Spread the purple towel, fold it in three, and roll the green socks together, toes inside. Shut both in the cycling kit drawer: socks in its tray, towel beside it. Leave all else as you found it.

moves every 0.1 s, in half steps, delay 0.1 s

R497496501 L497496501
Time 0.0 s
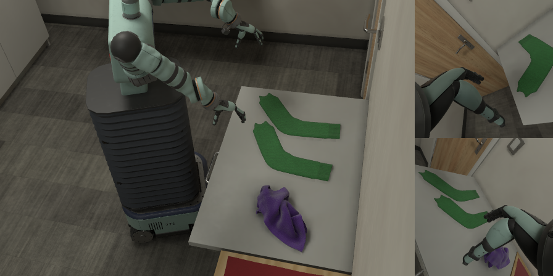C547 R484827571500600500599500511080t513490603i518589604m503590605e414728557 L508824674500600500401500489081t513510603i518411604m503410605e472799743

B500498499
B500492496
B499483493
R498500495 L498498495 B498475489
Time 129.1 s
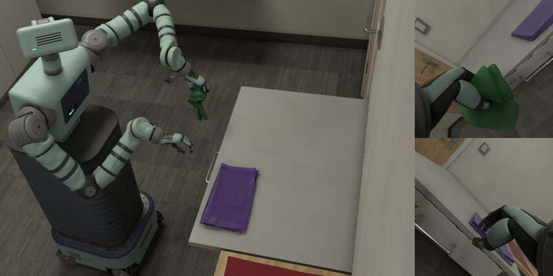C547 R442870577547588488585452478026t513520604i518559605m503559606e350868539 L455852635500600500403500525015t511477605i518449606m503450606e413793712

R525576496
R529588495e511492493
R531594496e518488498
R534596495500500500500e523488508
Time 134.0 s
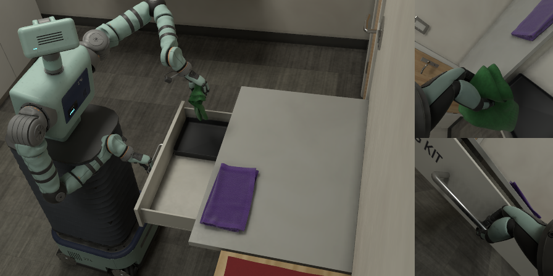C547 R397913591517598495595482476000t514539603i518546606m503537602e314879545 L455852635500600500403500525015t511477605i518449606m503450606e413793712

hold
R496496499500500500500
hold
hold
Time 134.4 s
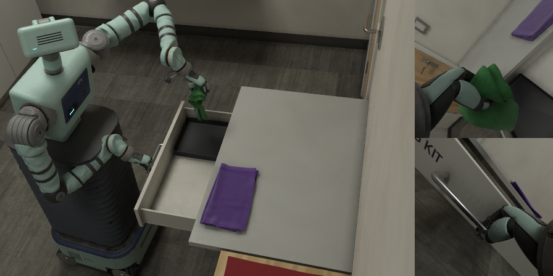C547 R397913591517598495596483476000t514539602i518545606m503537602e314879545 L455852635500600500403500525015t511477605i518449606m503450606e413793712

hold
R498498499500500500500
hold
hold
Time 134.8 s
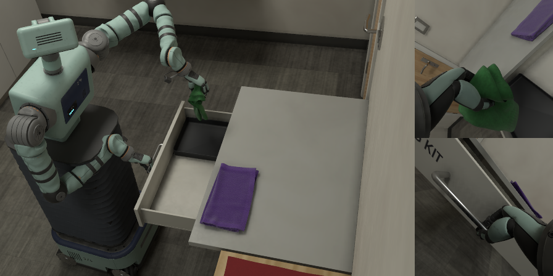C547 R397913591516599495596483476000t513539602i518544606m503536602e314879545 L455852635500600500403500525015t511477605i518449606m503450606e413793712

hold
R498498499t503523486i498478489
Rt504523485m501496498
hold
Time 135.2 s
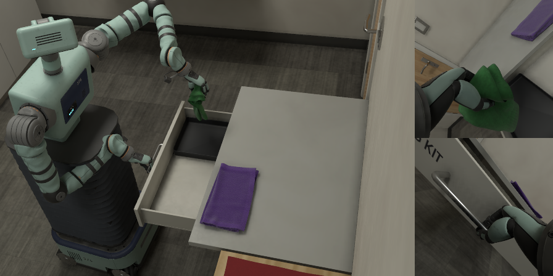C547 R397913592516599495596483476000t513539602i518545606m503536602e314879546 L455852635500600500403500525015t511477605i518449606m503450606e413793712

Rt504522485
R498496499t503521486
Rt501511493i500489496m500498499 L498506499
Rt499499499i501502501m499500500 L503524499501500503500
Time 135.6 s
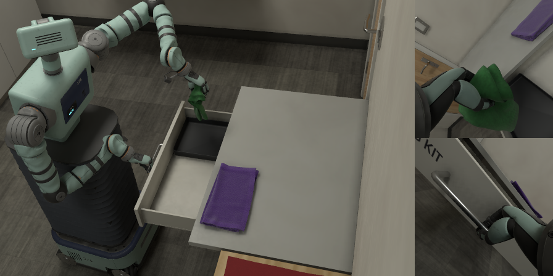C547 R397913591516599495596483476000t513539601i518544606m504536602e315879545 L455853635500600500403500525015t511477605i518449606m503450606e413793712

Rt499497499i501504501m500501500 L507542498
Rt499496499i500503500m500502500 L509558499501500504500
Rt499496500i500502500m500503501 L510564497501500504500
Rt498496501i499505501m500504501 L511564498502500505500
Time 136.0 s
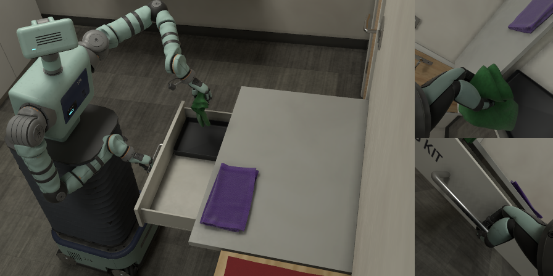C547 R397913591516599495596483476000t514536600i519548607m504536601e315879546 L457864635497600500403497525015t511477605i518449606m503450606e415798710

Rt498489502i500508498m499514503 L511562498502500505500
Rt498483503i500514497m499516503 L507562498501500504500
Ri499512498m500513501 L504560499501500504500
Rt500492501i499505499m500510501 L498556499502500507500
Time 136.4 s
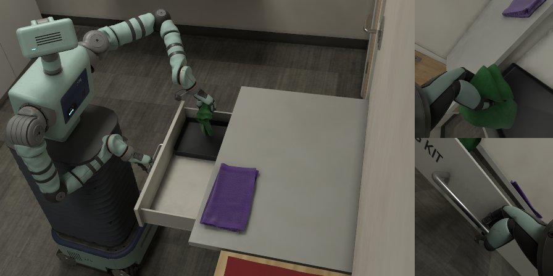C547 R397913592516599495596483476020t512522603i518560605m503549603e314879546 L460880635492600502403492525015t511477605i518450606m503450606e418809706

R499494497t500497501i499499500m500512502 L492552499503500510500
R494490494501500498500m501513502 L489548502503500510500
R492484493m501513502 L482542504504500514500e506514487
R494482494m501511502 L473534505504500518500
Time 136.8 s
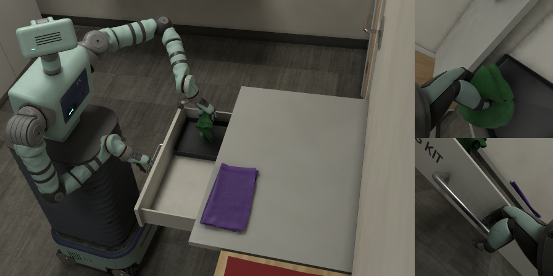C547 R395912591517598496595482476026t512519604i518560605m504556604e313879545 L458891635485599504404484525015t511477605i518450606m503450606e419813704

R495480496m500509501 L466528505506500521500
R496478499t501501501i500499500 L466528507507500523500
R496474499m499504500 L472532507507500528500
R496468499m499502500 L482536504509500530500
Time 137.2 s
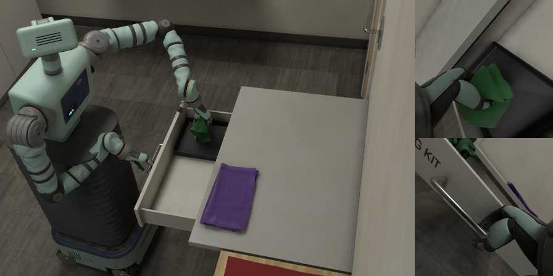C547 R394908591517598496595482476030t512519604i518559605m504563606e312880545 L450898637468594508409467524015t512477605i518450606m503450606e420815702

R494466500500502500500m499500500 L489536501507500528500
R494470500m499499500 L492534499506500521500
R494472500m500496500e502498505 L494532500504500512500
R493472502m500495500 L496530499
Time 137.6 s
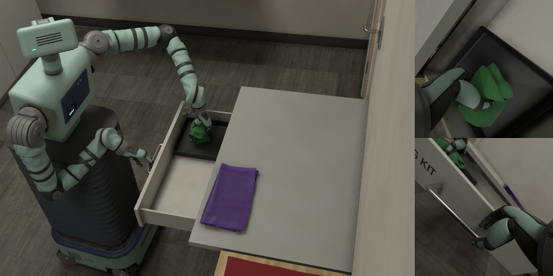C547 R394902591517598496595482475029t513520605i517558605m503564606e310880548 L448907637451586513417449522015t512477605i518450606m503450606e422819696

R494478500 L498524499
L498510499500500500500
R498496499
hold
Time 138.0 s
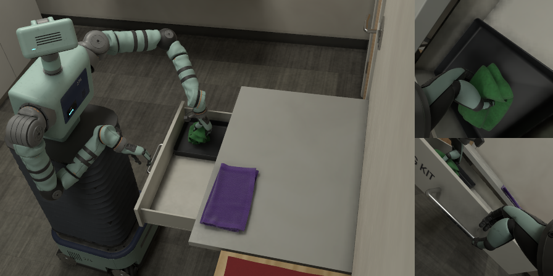C547 R393899591517598496595482475027t513520605i517558605m503559606e310880549 L448911638449585513417448521015t512477605i518450606m503450606e422823694

hold
hold
hold
R497496501
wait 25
R504482476t500496500i500504501m500503500 L498496499499500497500t501497500i499501500m500501500
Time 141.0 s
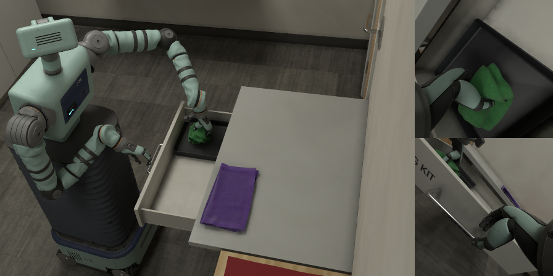C547 R393898591517598495595482475026t513520605i518558605m503559606e310880549 L448911637450585513417448521015t512477605i518450606m503450606e422823694

R509464450t500491500i500510501m500509500 L498494499499500496500t501506501i500491501m500490501
R512450428t500489500i500511500m500511500 L498494499498500493500t501520501i500476501m500475501
R515442414e509496461 L499496497499500491500t501526499i500470499m500472499
R515440412e514496460 L499496497499500491500t500521498i500477498m500480499
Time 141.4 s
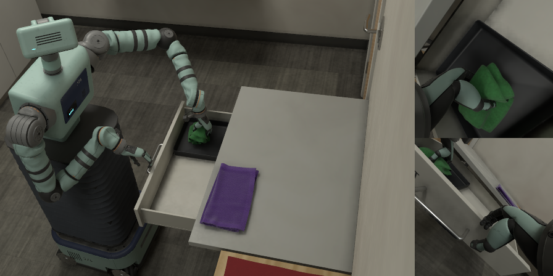C547 R395892582517598496595482475042t513512605i518567606m503567606e310879546 L448911637452587512416451522032t512484606i518439607m503440607e421823695

R516440410e515496467 L498494499497500490500m500487498
R516438410e518494472 L498496499497500490500i500493499m500492499
R517440413e526494473 L498496499499500491500t500502500m500494499
R527446414498500499500e538492469 L498496499499500491500m500496499
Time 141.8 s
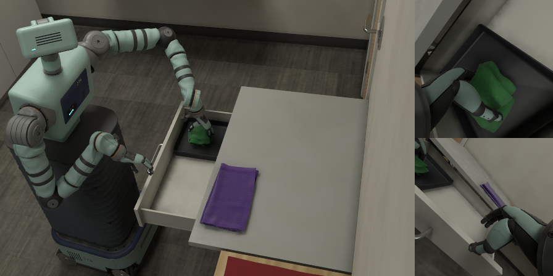C547 R399879562517598496595482476049t513508605i518570605m503571606e313878538 L448911637458590511413457522074t512504604i518417605m503418605e420823697

R544456416498498499500e548488464 L500496500497500490500i500501500m500498500
R562472424e557480456 L500496500497500490500m500501500
R578486434500498500500 L498496499497500490500
R586494439500496500500 L498496499497500490500
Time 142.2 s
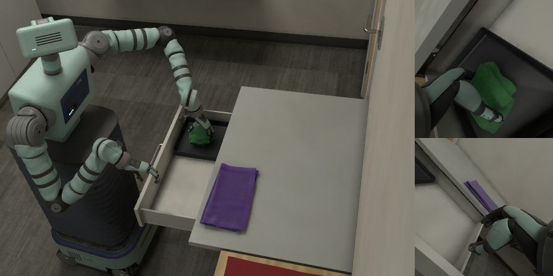C547 R409870544517598496596482477050t513508605i518570605m503571606e323875530 L449911637465593509410464523077t512505604i518416605m503415605e420823699

R588498441499496497500 L498496499499500491500
R588500441499496497500 L497496501499500491500
R590500442499496497500 L497494501497500490500
R590500442499496497500 L498494499497500490500
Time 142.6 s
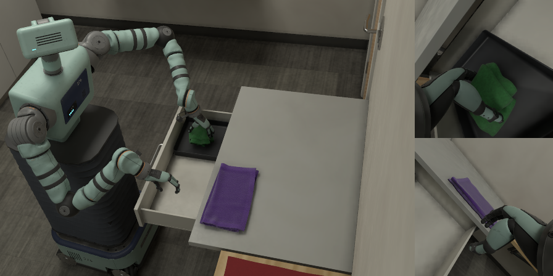C547 R428870530517599497596483480050t513508605i518570605m503571606e337868521 L449911637471596508407470524077t512505604i518416605m503416605e418823700

R589500444498494499500 L498496499499500491500
R590500442 L498496499499500491500
R582500446501496498500 L500490500497500490500
R555500464 L500456500496500486500
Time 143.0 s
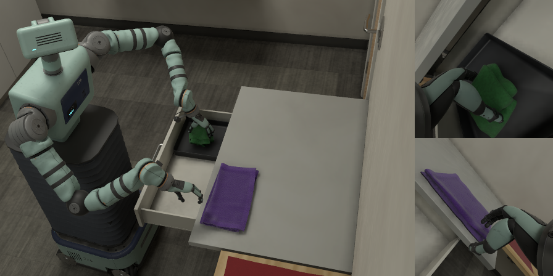C547 R449870517517599497597483484050t513508605i518570605m503571606e351858515 L449910637478597506406477524077t512505604i518416605m503416605e417824702

R522500484 L498420499494500481500t500497500i500503500m500504500
R504498495 L500400494495500477500t500491500i500509500m500509500e499450523
L505398480495502477500t500488500i500512500m500512500e503456510
L512414453496502482500t500496500i500502500m500502500e515478486
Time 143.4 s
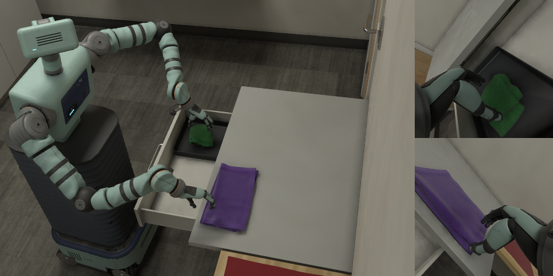C547 R457870512517598498597482485050t513508605i518570605m503571606e356853514 L450893635494600502403494525065t512499605i518422605m503422605e416815708

L519436426496504486500t501485500i499509500m500505500
L523456407497506490500t500497500i500504500
L523470400496506492500t500490500i500507500
L522476398496504492500t500503500i500499500
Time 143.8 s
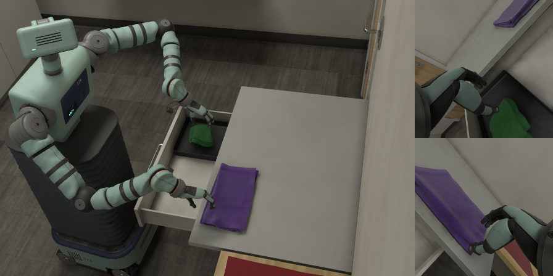C547 R457870512517598498597482485050t513508605i518570605m503571606e356853514 L455881621503600499404503528048t513489605i517430605m503428605e421816699

L522476398497504490500i500499500
L522476398499506491500e525510409
L522478398498506493500e521504408
L524478398496506492500e513504407
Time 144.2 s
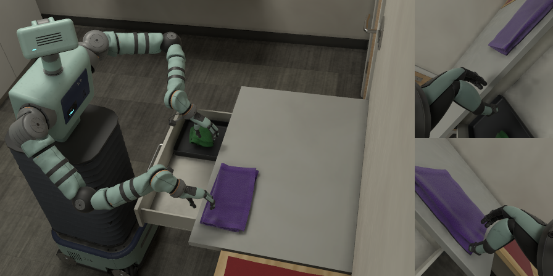C547 R457870512518598498597482485050t513508605i518570605m503571606e356853514 L461876595509600497406509532050t513491605i518430605m503429605e429820675

L524478398496506492500e506504407
L524478398496506492500e501502405
L523480402496506492500e496500406
L518480415496504492500
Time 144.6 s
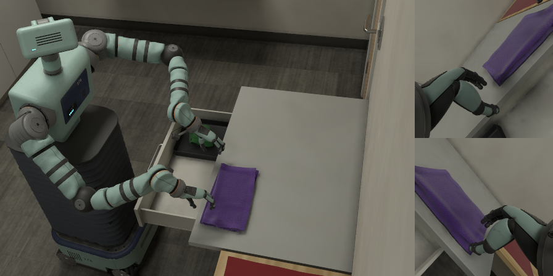C547 R457870512517598498597482485050t513508605i518570605m503571606e356853514 L466873575513599495407514535050t513492605i518430605m503429605e429820659

L514484435498504493500
L507490467
R499496504
hold
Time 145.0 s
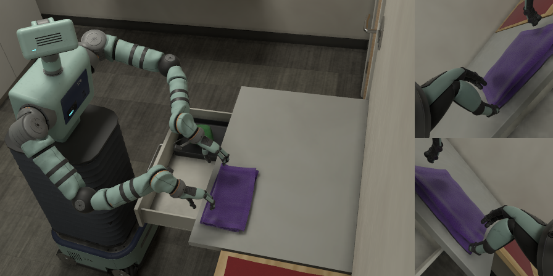C547 R457870512518598498597482485050t513508605i518570605m503571606e356853514 L470870560517598494409518538050t513492605i518430605m503429605e428819646

L499498504498500499500
L499498502
hold
R499506502 L502508501500502500500
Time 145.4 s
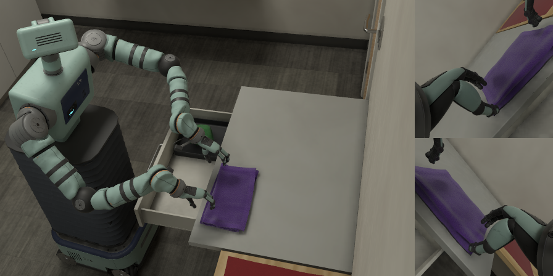C547 R457870512518598498597482485050t513508605i518570605m503571606e356853514 L470870561517598493409518537050t513492605i518430605m503429605e428819646

R502524505498502499500 L506524500
R506540508498504499500 L510538497500504500500
R508548509500504500500 L512546496
R506544506500504500500 L510544497498504499500
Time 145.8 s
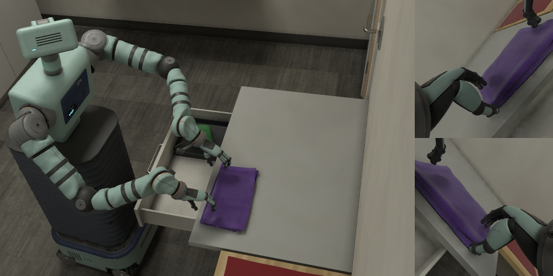C547 R458876513518598497597482484050t513508605i518570605m503571606e356855515 L472875560517598493410518539050t513492605i518430605m503429605e427822644

R503532503 L504532499
R499518502 L500518500500500500500
R497506501 L499506502
Rm500500499
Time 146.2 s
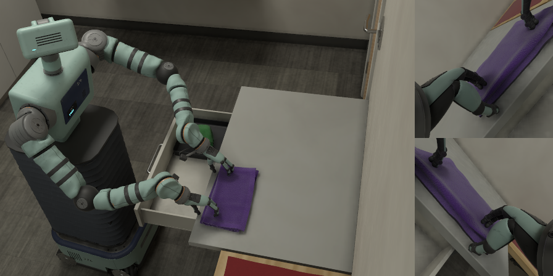C547 R459883513518598497597482482049t512508605i518570605m503571606e356856517 L473883559516598493410518541050t513492605i518430605m503429605e425826642

hold
Rt501505500i500495500m500495500 Lt500496500i500505500m500505501
R500506500
Ri500495500m500495500 Li500505500m500505500
